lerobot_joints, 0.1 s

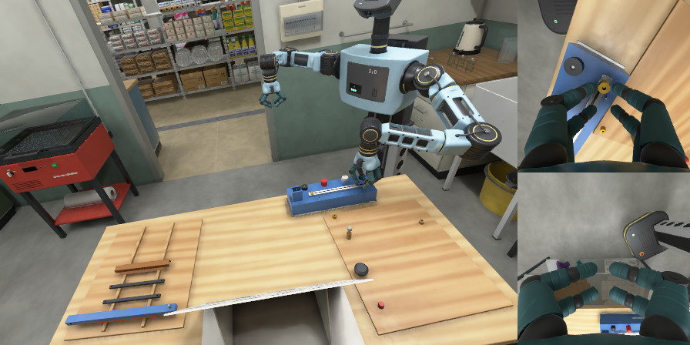R joints 95 87 -81 126 -81 101 70, 362 -340 235, 0 0 -100, -87 50 0, 13, tips 19 -15 109, 19 14 109, -19 15 109, -19 -15 109. L joints 41 59 -50 124 -111 100 144, 386 227 95, 0 0 -100, 2 100 0, 21, tips 18 19 131, 19 -18 131, -19 -18 131, -19 18 131. Torso joints 715. Base. Camera 1083 678 770, -39 -70 -60, -81 57 -14
{"right_j1.pos": 94.9, "right_j2.pos": 86.7, "right_j3.pos": -80.6, "right_j4.pos": 125.6, "right_j5.pos": -81.4, "right_j6.pos": 101.3, "right_j7.pos": 69.7, "right_grip.pos": 11, "right_thumb_x.pos": 18.6, "right_thumb_y.pos": -14.7, "right_thumb_z.pos": 108.9, "right_index_x.pos": 18.6, "right_index_y.pos": 14.1, "right_index_z.pos": 108.8, "right_middle_x.pos": -18.6, "right_middle_y.pos": 14.8, "right_middle_z.pos": 108.8, "right_ring_x.pos": -18.6, "right_ring_y.pos": -14.8, "right_ring_z.pos": 108.7, "left_j1.pos": 41.4, "left_j2.pos": 58.7, "left_j3.pos": -49.5, "left_j4.pos": 124.0, "left_j5.pos": -111.0, "left_j6.pos": 99.8, "left_j7.pos": 143.6, "left_grip.pos": 19, "left_thumb_x.pos": 18.5, "left_thumb_y.pos": 18.5, "left_thumb_z.pos": 130.7, "left_index_x.pos": 18.6, "left_index_y.pos": -18.5, "left_index_z.pos": 131.0, "left_middle_x.pos": -18.6, "left_middle_y.pos": -17.8, "left_middle_z.pos": 130.7, "left_ring_x.pos": -18.6, "left_ring_y.pos": 18.2, "left_ring_z.pos": 131.0, "t1.pos": 714.9, "forward.pos": 0.0, "left.pos": 0.0, "turn_left.pos": 0.0}

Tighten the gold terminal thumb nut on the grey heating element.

{"right_j1.pos": 94.9, "right_j2.pos": 86.7, "right_j3.pos": -80.6, "right_j4.pos": 125.5, "right_j5.pos": -81.4, "right_j6.pos": 101.3, "right_j7.pos": 69.7, "right_grip.pos": 11, "right_thumb_x.pos": 18.6, "right_thumb_y.pos": -14.1, "right_thumb_z.pos": 108.8, "right_index_x.pos": 18.6, "right_index_y.pos": 14.2, "right_index_z.pos": 108.8, "right_middle_x.pos": -18.6, "right_middle_y.pos": 14.0, "right_middle_z.pos": 108.4, "right_ring_x.pos": -18.6, "right_ring_y.pos": -14.4, "right_ring_z.pos": 108.3, "left_j1.pos": 40.7, "left_j2.pos": 58.9, "left_j3.pos": -48.7, "left_j4.pos": 124.3, "left_j5.pos": -111.4, "left_j6.pos": 99.8, "left_j7.pos": 150.5, "left_grip.pos": 19, "left_thumb_x.pos": 18.5, "left_thumb_y.pos": 18.6, "left_thumb_z.pos": 130.6, "left_index_x.pos": 18.6, "left_index_y.pos": -18.6, "left_index_z.pos": 130.9, "left_middle_x.pos": -18.6, "left_middle_y.pos": -18.1, "left_middle_z.pos": 130.8, "left_ring_x.pos": -18.6, "left_ring_y.pos": 17.6, "left_ring_z.pos": 130.3, "t1.pos": 714.9, "forward.pos": -0.1, "left.pos": 0.0, "turn_left.pos": 0.0}
